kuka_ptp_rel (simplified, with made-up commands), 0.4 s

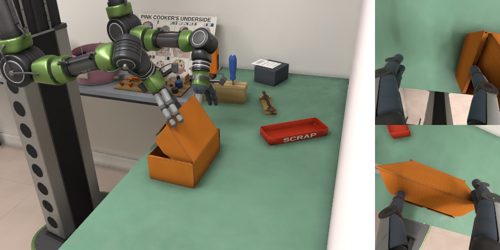R joints -14 -1 107 38 -89 64, 522 -40 187, 52 14 -84, 51 -85 17, 126, tips 0 -75 146, 12 74 147, -12 75 146. L joints -2 3 92 36 -84 98, 511 152 100, 9 6 -99, 15 -99 -5, 126, tips 0 75 145, 12 -74 146, -12 -74 147. Torso joints 763. Base. Camera 1091 -875 696, -47 74 -48, 86 51 -5

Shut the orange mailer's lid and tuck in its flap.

R: PTP_REL {A1 -0.20, A2 -0.72, A3 0.44, A4 -0.36, A5 0.91, A6 -0.18}
R: GRIP(116.4)
R: SET_middle({middle_x 0.0, middle_y -1.0, middle_z 0.3})
L: PTP_REL {A1 -0.01, A2 -0.03, A3 0.05, A4 -0.01, A5 0.00, A6 0.01}
L: GRIP(116.0)
